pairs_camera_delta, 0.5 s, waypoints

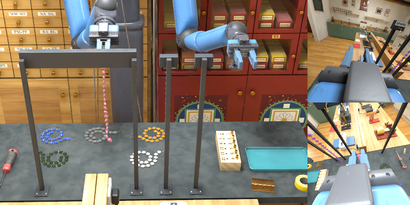R -162 -137 1645, 0 88 -47, -100 0 0, 13. L 297 -122 1620, 3 57 -82, -100 1 -3, 34. Base. Camera 1213, 1 -82 -57

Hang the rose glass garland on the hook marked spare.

R: position x=+70 y=-63 z=-49 rotation rx=-19.8 ry=-1.0 rz=-0.9 grip=-3 | L: position x=+1 y=+0 z=+0 | base forward=+0 left=+0 turn_left=+0.0
